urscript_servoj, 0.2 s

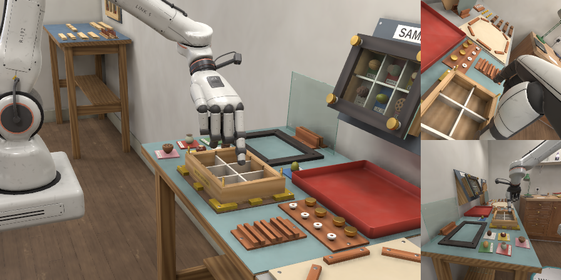R joints 5 6 118 -69 73 91, 518 -191 112, 1 -9 -100, 0 -100 9, 98, tips 22 -15 175, 22 148 177, 8 61 107, -14 57 93, -30 56 84. Torso joints 469. Base. Camera 19 -1267 555, 37 87 -33, 92 -39 1
servoj([0.0800, 0.0961, 2.0669, -1.2124, 1.2812, 1.5965])
rq_move(71)
set_thumb([0.022, -0.015, 0.175])
set_index([0.022, 0.148, 0.177])
set_middle([0.008, 0.061, 0.107])
set_ring([-0.014, 0.057, 0.093])
set_little([-0.030, 0.056, 0.084])
set_torso([0.469])
set_base([0.000, 0.000, 0.0000])

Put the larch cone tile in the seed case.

servoj([0.0711, 0.0956, 2.0671, -1.2125, 1.2819, 1.5958])
rq_move(73)
set_thumb([0.021, -0.013, 0.176])
set_index([0.021, 0.145, 0.177])
set_middle([0.008, 0.062, 0.105])
set_ring([-0.014, 0.057, 0.094])
